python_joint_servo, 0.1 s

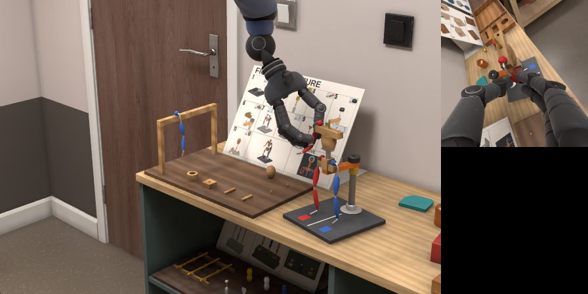R joints 95 59 -133 85 -77 -28 -14, 661 -809 221, -9 -65 -76, -74 55 -39, 10, tips 0 -14 176, 15 12 178, -15 24 179. Torso joints 921. Base. Camera -822 -1634 825, 75 56 -35, 60 -80 -1
arm.servo_j([1.665, 1.028, -2.325, 1.486, -1.338, -0.483, -0.238])
arm.gripper.move(0.010)
arm.move_thumb(0.000, -0.014, 0.176)
arm.move_index(0.015, 0.012, 0.178)
arm.move_middle(-0.015, 0.024, 0.179)
torso.move(0.921)
base.move(0.000, 0.000, 0.000)

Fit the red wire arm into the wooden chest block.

arm.servo_j([1.665, 1.028, -2.324, 1.487, -1.339, -0.484, -0.237])
arm.gripper.move(0.009)
arm.move_thumb(0.000, -0.014, 0.177)
arm.move_middle(-0.015, 0.025, 0.179)
